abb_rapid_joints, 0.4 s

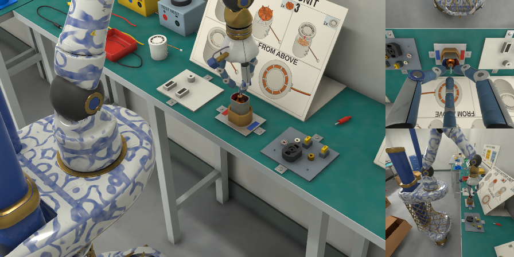R joints -5 21 -24 117 13 44 -87, 447 -104 126, 2 1 -100, 50 87 2, 20, tips 0 -18 147, 16 9 147, -16 9 147. Torso joints 519. Base. Camera -404 -877 1031, 49 55 -67, 71 -70 -7
MoveAbsJ [-4.7,20.9,-23.8,116.5,13.2,44.2,-87.1], vmax, fine, tool0;
g_MoveTo 19.9;
Set_thumb [0.0,-17.6,146.8];
Set_index [15.9,9.0,147.1];
Set_middle [-15.5,8.8,147.0];
Set_torso [519.0];
Set_base [0.0,0.0,0.0];

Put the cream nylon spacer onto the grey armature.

MoveAbsJ [-0.1,23.0,-25.6,111.2,13.8,47.9,-87.1], vmax, fine, tool0;
g_MoveTo 19.7;
Set_thumb [0.0,-17.7,146.8];
Set_index [16.4,9.4,147.1];
Set_middle [-15.9,9.1,147.1];
Set_base [0.2,-0.1,0.0];
